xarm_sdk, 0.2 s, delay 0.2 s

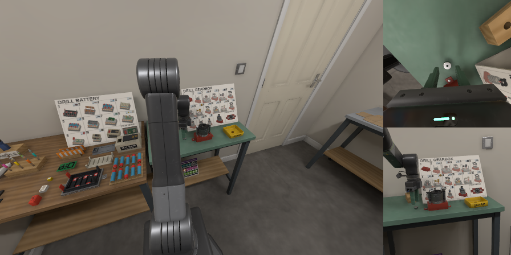R 553 -143 899, 0 0 -100, 92 -38 0, 40. Base. Camera -84 -23 1427, 78 -21 -59, -26 -97 0
arm.set_servo_cartesian([552.6, -142.8, 899.2, -180.0, 0.0, 67.6])
arm.set_gripper_position(311)
base.move(0.0, 0.0, 0.0)

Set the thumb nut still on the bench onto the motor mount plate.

arm.set_servo_cartesian([552.3, -143.7, 872.1, -179.9, 0.0, 67.6])
